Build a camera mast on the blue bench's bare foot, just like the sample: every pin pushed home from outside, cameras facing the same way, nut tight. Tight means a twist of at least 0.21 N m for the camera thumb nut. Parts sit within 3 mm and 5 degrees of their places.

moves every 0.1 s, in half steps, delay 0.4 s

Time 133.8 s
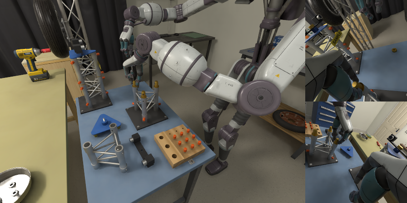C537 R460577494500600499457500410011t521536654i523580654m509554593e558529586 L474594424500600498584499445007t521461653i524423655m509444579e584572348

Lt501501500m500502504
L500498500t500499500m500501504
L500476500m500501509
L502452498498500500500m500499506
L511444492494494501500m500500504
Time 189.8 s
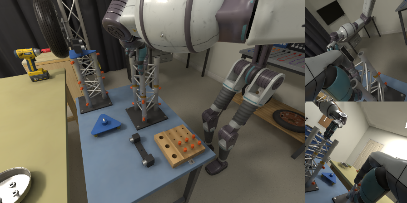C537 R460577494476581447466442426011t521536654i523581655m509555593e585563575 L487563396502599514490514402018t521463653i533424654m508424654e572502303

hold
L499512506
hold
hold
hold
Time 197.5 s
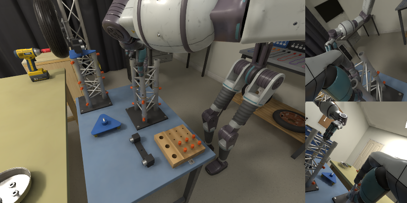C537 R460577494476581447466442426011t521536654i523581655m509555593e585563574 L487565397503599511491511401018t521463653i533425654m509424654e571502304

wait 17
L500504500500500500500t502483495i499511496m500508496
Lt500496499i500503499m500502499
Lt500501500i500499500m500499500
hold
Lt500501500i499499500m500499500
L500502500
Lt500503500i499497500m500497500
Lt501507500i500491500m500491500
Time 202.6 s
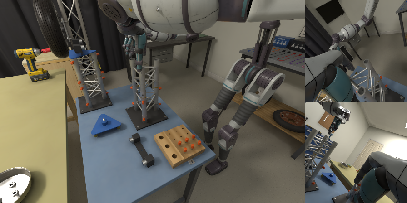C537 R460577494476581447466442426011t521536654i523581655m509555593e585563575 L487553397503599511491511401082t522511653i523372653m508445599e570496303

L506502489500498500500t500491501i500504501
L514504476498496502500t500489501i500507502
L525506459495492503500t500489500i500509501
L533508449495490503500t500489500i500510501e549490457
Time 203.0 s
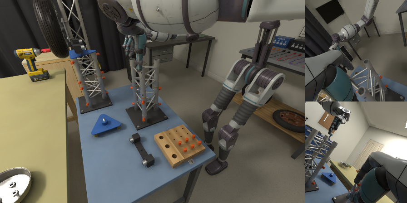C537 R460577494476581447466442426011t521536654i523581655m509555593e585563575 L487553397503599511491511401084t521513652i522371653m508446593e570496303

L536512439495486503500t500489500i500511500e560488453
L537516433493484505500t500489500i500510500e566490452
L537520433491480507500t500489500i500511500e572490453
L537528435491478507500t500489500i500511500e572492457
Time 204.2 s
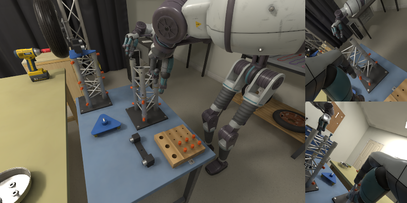C537 R460577494476581447466442426011t521536654i523581655m509555593e585563574 L504567366489599494527497404029t521476653i522406655m508446593e603493282

L533564499489478517500t500497500
L535562499489478517500t500498499i500505499m500500499
L538562502489480518500t500501500i500501500m501500500
L544564503489480518500t500500501i500499500m501500500
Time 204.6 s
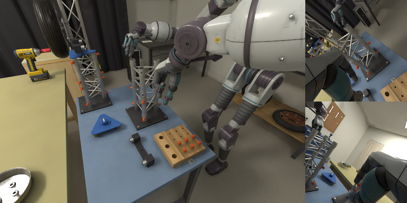C537 R460577494476581447466442426011t521536654i523581655m509555593e585563574 L508580362482597484544494410014t521466653i523417655m508446593e611494279

L550564502489480518500t500500501i500499500m500500501
L555562501487480520500t500499500
L557560501487482520500
L561560502487482518500e547564512
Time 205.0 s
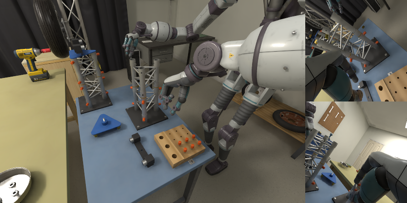C537 R460577494476581447466442426011t521536654i523581655m509555593e585563574 L516593362474593473558493419011t521465653i523421655m509446593e619504278

L563558500485482518500e544560513
L565558498485484518500e546560516
L563554498485484518500e544556517
L559550495485484516500
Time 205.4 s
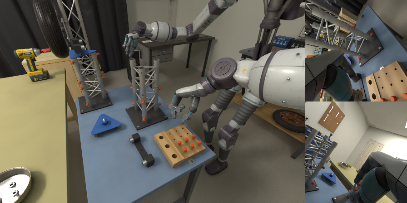C537 R460577494476581447466442426011t521536654i523581655m509555593e585563574 L529608362466585460572496430011t521465653i523420654m509446593e632522280

L545544497488488514500
L531544499490492511500
L516540499493494507500
L506538499
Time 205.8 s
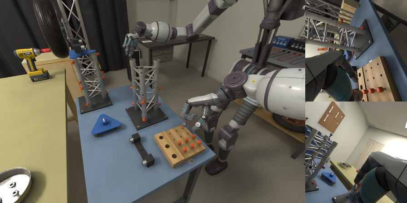C537 R460577494476581447466442426011t521536654i523581655m509555593e585563575 L542619360462576447580499440011t521465653i523420654m509446593e642533283

L500534500
L500528500
L500516498
hold
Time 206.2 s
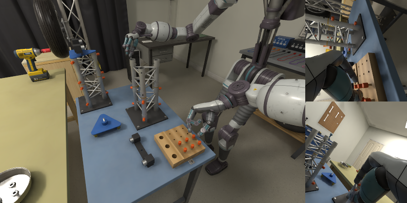C537 R460577494476581447466442426011t521536654i523581655m509555593e585563575 L546626360460571442583501444011t521465653i523420654m509446593e644539286

hold
Lt500499500i500499500
L500500502t500496500i500503500
Lt500495500e492498501
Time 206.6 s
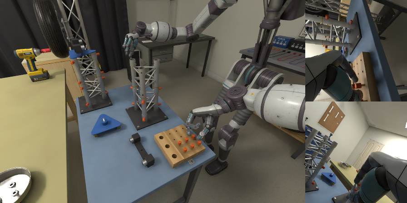C537 R460577494476581447466442426011t521536654i523581655m509555593e585563575 L546631360460571442583500444011t521465653i523420654m509446593e644542287

Lt500495500
L500500500498500500500t500496500i501504500
Lt500496500
Lt500496500i501504500
Lt500496500i500504500
Lt500499499i500501499m500500499
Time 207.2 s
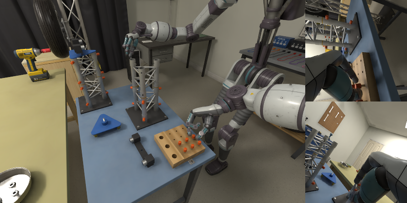C537 R460577494476581447466442426011t521536654i523581655m509555593e585563575 L546631360460571442583500444006t522460653i523423655m509446593e643542287

Lt500496498i500504498m500500497
Lt501492497i501507497m500501496
L500496500t501491498i501508498m500501496
L500478500m500500496
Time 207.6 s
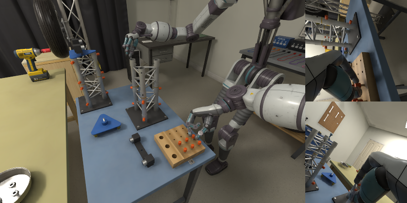C537 R460577494476581447466442426011t521536654i523581655m509555593e585563575 L546631360460571441583500444001t522457654i524425655m509446593e643542288

L500456500502500500500m500500496
L498444500504498499500m500500496
L491444505506494499500m500500496e494478489
L465448517513488496500e466492499
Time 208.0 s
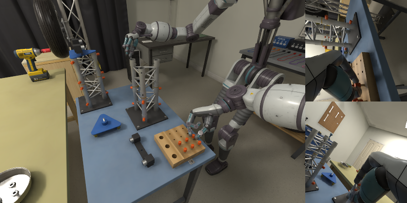C537 R460577494476581447466442426011t521536654i523581655m509555593e585563575 L546631360460571441583500444000t522456653i524426654m509446590e643542287

L435454528521482493500m500500496e442508509
L415464537526480492500e424518518
L405474537528478490500m500500497e419520525
L406480533528480490500m500499498e421514528
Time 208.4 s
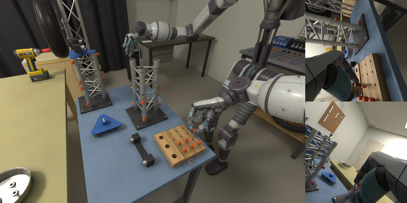C537 R460577494476581447466442426011t521536654i523581655m509555593e585563574 L546620361461572443584501445000t522456653i524426654m509446585e644538285

L410484528528482488500
L420486522529482486500m500498498
L424486516530482487500
L432488509530484487500
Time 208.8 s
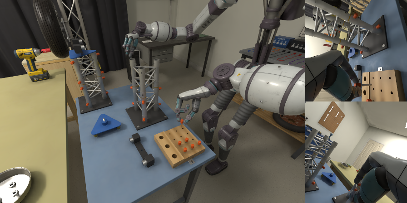C537 R460577494476581447465442426011t521536654i523581655m509555593e585563575 L529613368474584452591505459000t522456653i524426654m509446581e629540289

L439490502530486487500e465488506
L444488497530486487500e471484503
L449486492530486487500e477486502
L455486491530488487500
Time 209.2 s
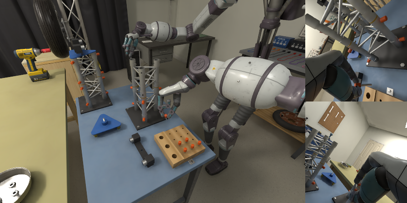C537 R460577494476581447466442426011t521536654i523581655m509555593e585563575 L512610374489594469596503473000t522456653i524426654m509444579e614542294

L459486489532488487500
L464484486532488489500
L468484485532488489500
L470484483532488489500
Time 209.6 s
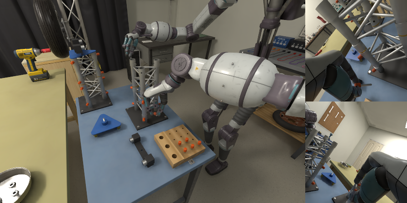C537 R460577494476581447466442426011t521536654i523581655m509555593e585563575 L500607375502600491599497483000t522456653i524426654m509444578e607539295

L475484482532490487500
L479484482534490489500
L480482485534490489500
L484482485534490489500
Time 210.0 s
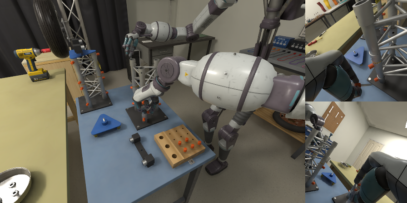C537 R460577494476581447466442426011t521536654i523581655m509555593e585563575 L491604373512597519599489492000t522456653i524426654m509444578e605537295

L485482490534490489500e504504499
L491486494532488491500
L491486503530490493500
L496490514525492494500
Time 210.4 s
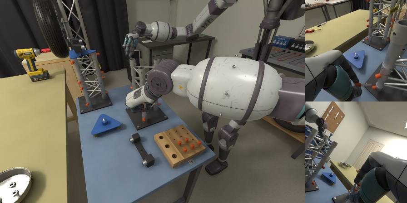C537 R460577494476581447466442426011t521536654i523581655m509555593e585563575 L487600371518590540598483495000t522456653i524426654m509444578e605537295

L500496524519494495500
L503500531511496496500
L503500533504498499500
L501498520
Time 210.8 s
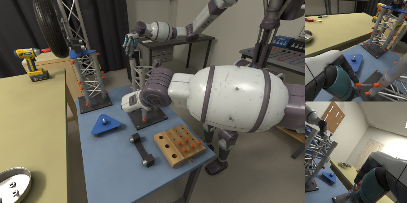C537 R460577494476581447466442426011t521536654i523581655m509555593e585563575 L485596370520576562597477497000t522456653i524426654m509444578e607539295

hold
hold
hold
hold
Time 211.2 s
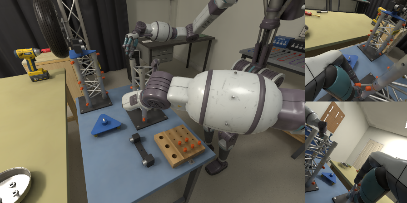C537 R460577494476581447466442426011t521536654i523581655m509555593e585563575 L485595377520569570597474498000t522456653i524426654m509444578e607542297

L500496502500502500500
L499492504500504500500
L499494504
L499502504
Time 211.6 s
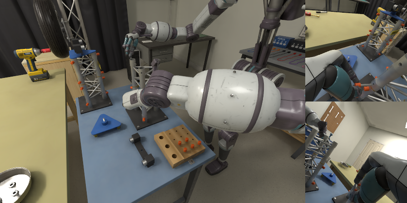C537 R460577494476581447466442426011t521536654i523581655m509555593e585563575 L485595377520569570597474498000t522456653i524426654m509444578e606542297

L501504504
L499504506
L499502506
L501500506
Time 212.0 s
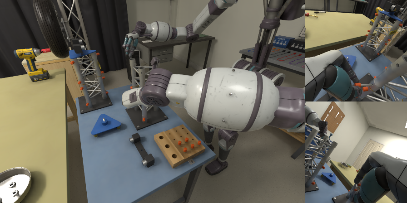C537 R460577494476581447466442426011t521536654i523581655m509555593e585563575 L485594378521569569597474496000t522456653i524426654m509444578e606542297

hold
hold
hold
L502500512
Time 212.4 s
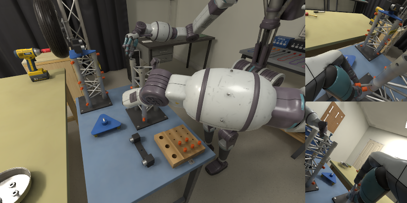C537 R460577494476581447466442426011t521536654i523581655m509555593e585563575 L485594380521569569597474496000t522456653i524426654m509444578e605543298

L502500525
L503500535
L504498537500498500500e493500505
L503500531e495498503
L501500518
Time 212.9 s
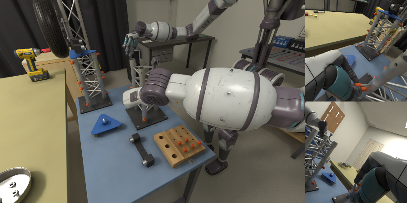C537 R460577494476581447466442426011t521536654i523581655m509555593e585563575 L485594381521569569597474496000t522456653i524426654m509444578e605543298

L502500511
hold
hold
L500500500
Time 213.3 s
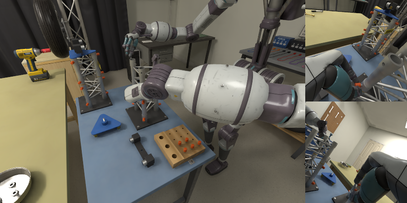C537 R460577494476581447466442426011t521536654i523581655m509555593e585563575 L486594388520569569597474497000t521456653i524426654m509444578e604543299

hold
hold
hold
hold
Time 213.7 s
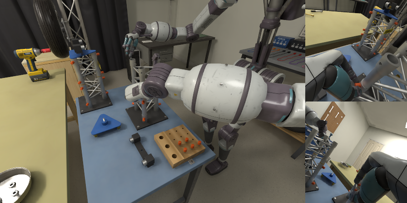C537 R460577494476581447466442426011t521536654i523581655m509555593e585563574 L486594389520569569597474497000t521456653i524426654m509444578e604543299

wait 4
Lt500494498i501506498
Lt500498499i500502499
Lt500501500i500499500
hold
Lt500501500i500499500
Li500499500
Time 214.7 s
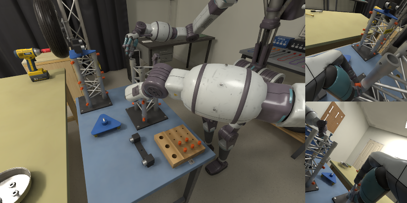C537 R460577494476581447466442426011t521536654i523581655m509555593e585563575 L486594389520569569597474497000t521456653i524426654m509444578e604543299

Lt500503500i499497500
Lt500506500i499495500m500500502
Lm500502508
Lt501504500m500501505
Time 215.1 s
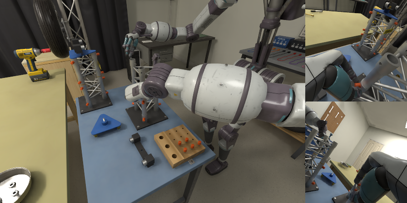C537 R460577494476581447466442426011t521536654i523581655m509555593e585563575 L486594389520569569597474497003t521457653i524424655m509444578e604543300

L498500498t501502500m500501508
L498500477m500499505
L495500455498502502500t500501500
L491502454489506504500m500500503
